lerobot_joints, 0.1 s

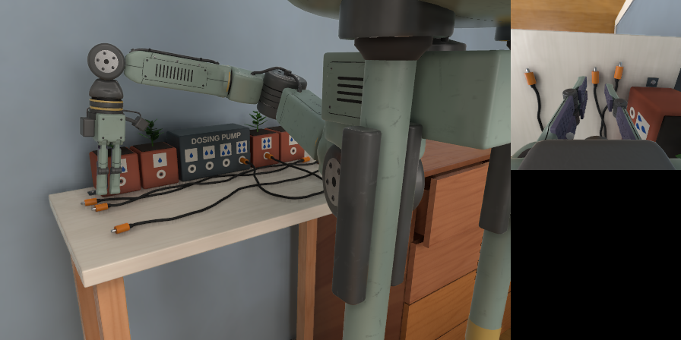R joints 21 103 -78 93 105 -94 -17, 693 266 58, 0 13 -99, 100 3 1, 29. Torso joints 572. Base. Camera -136 432 315, 80 -52 -28, -55 -84 -1
{"j1.pos": 21.3, "j2.pos": 102.6, "j3.pos": -78.0, "j4.pos": 93.1, "j5.pos": 105.3, "j6.pos": -93.8, "j7.pos": -17.3, "grip.pos": 24, "t1.pos": 571.8, "forward.pos": 0.0, "left.pos": 0.0, "turn_left.pos": 0.0}

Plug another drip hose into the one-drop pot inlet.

{"j1.pos": 21.0, "j2.pos": 102.6, "j3.pos": -78.2, "j4.pos": 92.9, "j5.pos": 105.3, "j6.pos": -94.0, "j7.pos": -17.5, "grip.pos": 24, "t1.pos": 571.7, "forward.pos": 0.2, "left.pos": 0.0, "turn_left.pos": 0.0}
